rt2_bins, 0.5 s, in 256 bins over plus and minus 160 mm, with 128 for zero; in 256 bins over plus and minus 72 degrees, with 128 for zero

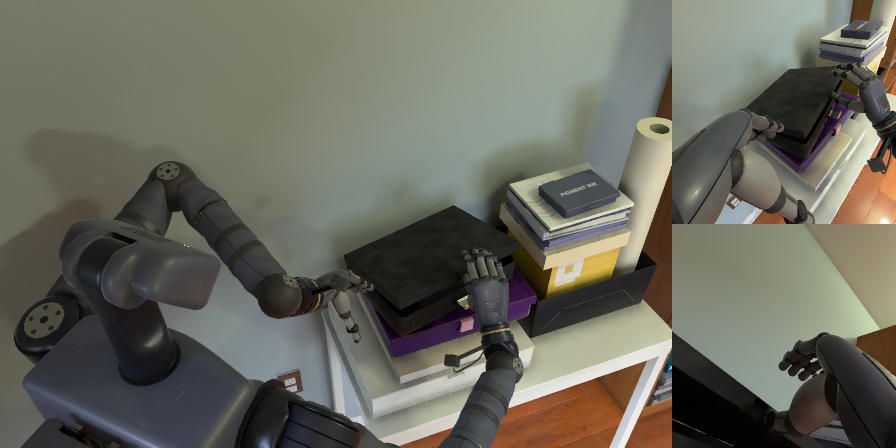R 672 -253 319, 80 60 -7, 5 4 100, 51, tips 15 14 125, 21 80 125, 4 81 125, -12 81 122, -27 82 109. L 431 -119 373, 20 -46 -86, -96 -26 -8, 96, tips 15 12 123, 21 -106 124, 4 -106 125, -12 -107 122, -28 -104 102. Camera -269 -483 1288, 65 38 -66, 45 -89 -6

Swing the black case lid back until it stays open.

0 140 145 180 127 128 127 117 128 127 128 128 128 128 128 128 128 128 128 128 128 128 128 128 128 128 128 128 128 0 128 128 128 128 128 128 128 128 128 128 128 128 128 128 128
